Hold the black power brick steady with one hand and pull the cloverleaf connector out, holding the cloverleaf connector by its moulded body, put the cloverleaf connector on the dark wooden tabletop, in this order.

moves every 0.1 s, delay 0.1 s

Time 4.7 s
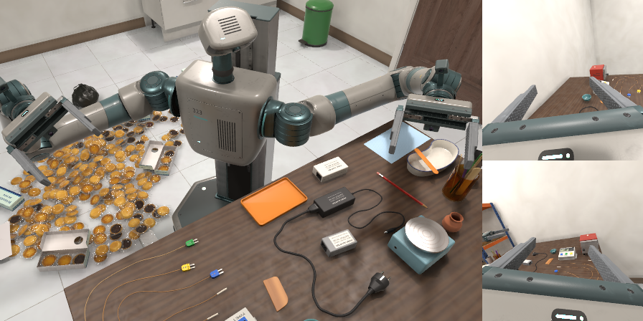C544 R418622380574507433436538434128e337687463 L598622379458507410410511543128e639662511

R521503504499495504489 L498505510503503498493e503512495
R540508505498490508500 L498512517505505496500e504520492
R554512506497486511492 L498517521508506494490e506525489
R564517507497483514500 L499522524509507492500e506526486
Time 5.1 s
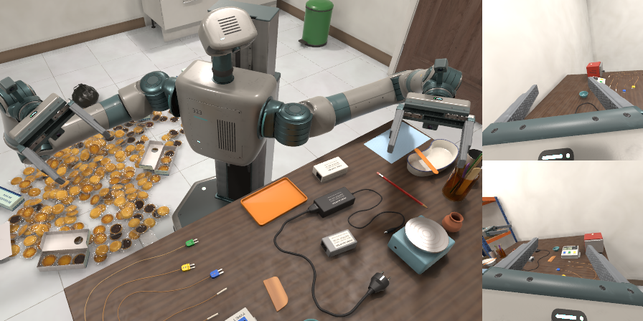C544 R428625381579512440439532427109e340685456 L597625384454513412413512547116e640668509

R567517509497482514493 L498523525510508492495e506523486
R567519510497482515500 L498524526510508492500e506523483
R567519509497482515492 L497524526511508492495e506519484
R566519509496482515500 L497524526511508492500e506518483
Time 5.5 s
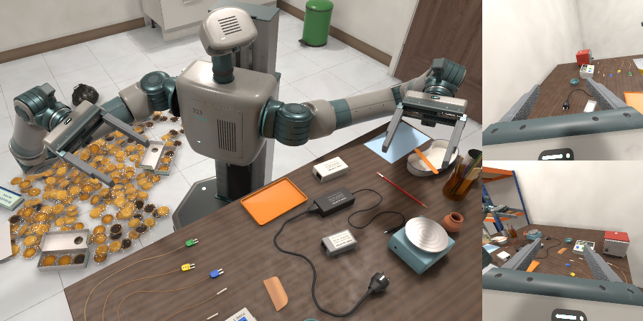C544 R448630383586522454450521416093e347683446 L597632391449525418418514555106e641674506

R565520509497482514492 L497525525511508492495e506517482
R564520510497482514500 L496525525511508492500e506515480
R564521510497483514493 L496526524510508492495e505513480
R563521510496483514500 L495526524510508492500e503508487
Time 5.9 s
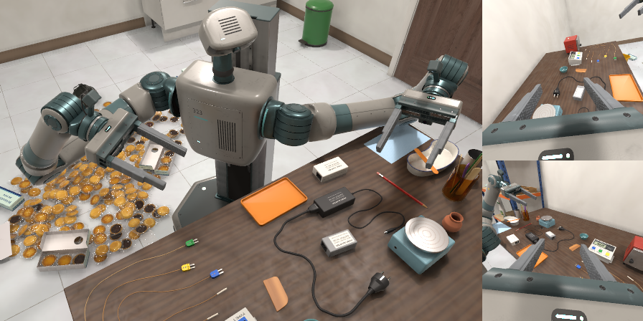C544 R470637386589536472466511407078e359678431 L596641399446540426424514564096e643681500

R566524508496483515492 L499528522510508492495
R485494495501505497500 L504499494499499502500
hold
L502495496
